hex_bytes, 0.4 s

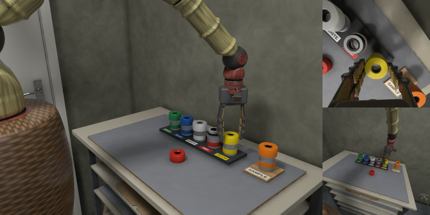R 243 405 894, 0 100 0, 100 0 -4, 57. Base. Camera 1360, -1 31 95, 100 3 0

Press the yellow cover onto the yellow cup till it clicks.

7FF8097F0800800800719800800800
